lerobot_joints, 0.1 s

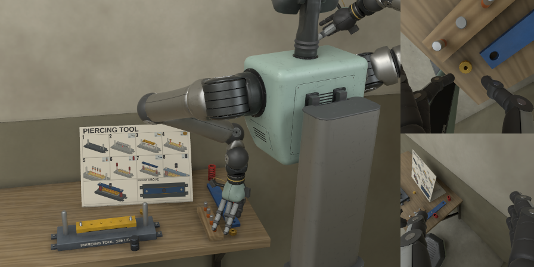R joints 56 132 -24 138 -34 30 -157, 411 -348 631, 71 34 -62, 51 -85 13, 126, tips 0 -75 145, 23 74 147, 0 74 147, -23 74 147. L joints 70 17 -118 118 -68 -33 -49, 277 62 65, 1 0 -100, 52 -86 1, 42, tips 0 32 145, 23 -100 132, 0 -28 147, -23 -101 130. Torso joints 905. Base. Camera -1102 934 1106, 81 -43 -41, -47 -88 1
{"right_j1.pos": 55.7, "right_j2.pos": 131.6, "right_j3.pos": -24.3, "right_j4.pos": 138.2, "right_j5.pos": -33.9, "right_j6.pos": 30.5, "right_j7.pos": -157.1, "right_grip.pos": 100, "right_thumb_x.pos": 0.0, "right_thumb_y.pos": -75.3, "right_thumb_z.pos": 145.1, "right_index_x.pos": 23.0, "right_index_y.pos": 73.6, "right_index_z.pos": 146.7, "right_middle_x.pos": 0.0, "right_middle_y.pos": 73.6, "right_middle_z.pos": 146.7, "right_ring_x.pos": -23.0, "right_ring_y.pos": 73.6, "right_ring_z.pos": 146.7, "left_j1.pos": 70.3, "left_j2.pos": 16.6, "left_j3.pos": -118.4, "left_j4.pos": 117.7, "left_j5.pos": -67.7, "left_j6.pos": -33.0, "left_j7.pos": -49.4, "left_grip.pos": 33, "left_thumb_x.pos": 0.0, "left_thumb_y.pos": 31.7, "left_thumb_z.pos": 144.7, "left_index_x.pos": 23.0, "left_index_y.pos": -99.6, "left_index_z.pos": 131.9, "left_middle_x.pos": 0.0, "left_middle_y.pos": -28.2, "left_middle_z.pos": 146.5, "left_ring_x.pos": -23.0, "left_ring_y.pos": -101.5, "left_ring_z.pos": 130.3, "t1.pos": 905.4, "forward.pos": 0.0, "left.pos": 0.0, "turn_left.pos": 0.0}

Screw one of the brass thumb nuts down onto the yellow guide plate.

{"right_j1.pos": 55.8, "right_j2.pos": 131.6, "right_j3.pos": -24.6, "right_j4.pos": 138.1, "right_j5.pos": -33.9, "right_j6.pos": 30.5, "right_j7.pos": -157.3, "right_grip.pos": 100, "right_thumb_x.pos": 0.0, "right_thumb_y.pos": -75.3, "right_thumb_z.pos": 145.1, "right_index_x.pos": 23.0, "right_index_y.pos": 73.6, "right_index_z.pos": 146.8, "right_middle_x.pos": 0.0, "right_middle_y.pos": 73.6, "right_middle_z.pos": 146.8, "right_ring_x.pos": -23.0, "right_ring_y.pos": 73.6, "right_ring_z.pos": 146.8, "left_j1.pos": 70.0, "left_j2.pos": 16.4, "left_j3.pos": -118.4, "left_j4.pos": 117.3, "left_j5.pos": -67.4, "left_j6.pos": -33.2, "left_j7.pos": -49.6, "left_grip.pos": 34, "left_thumb_x.pos": 0.0, "left_thumb_y.pos": 31.1, "left_thumb_z.pos": 144.7, "left_index_x.pos": 23.0, "left_index_y.pos": -102.2, "left_index_z.pos": 129.4, "left_middle_x.pos": 0.0, "left_middle_y.pos": -29.2, "left_middle_z.pos": 146.3, "left_ring_x.pos": -23.0, "left_ring_y.pos": -103.4, "left_ring_z.pos": 129.1, "t1.pos": 905.5, "forward.pos": -0.1, "left.pos": 0.3, "turn_left.pos": 0.0}
